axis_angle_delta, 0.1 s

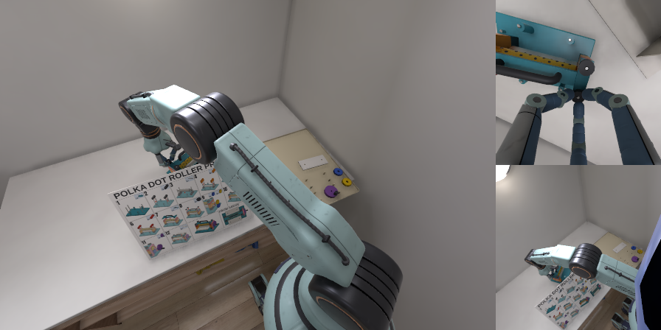R 594 266 122, -1 0 -100, -20 98 0, 14, tips 0 -16 146, 14 8 146, -11 8 145. Base. Head -26 54. Camera 37 178 732, 52 -25 -81, -44 -90 0

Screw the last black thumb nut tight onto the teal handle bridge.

position: -0.1 -0.1 -0.2; rotation: -0.02 0.01 -1.00 29.5; gripper: 0.0; thumb: 0.0 1.3 -0.6; index: -1.4 -0.9 -0.8; middle: 1.1 -0.9 -0.6
base: 0.0 0.0 0.0
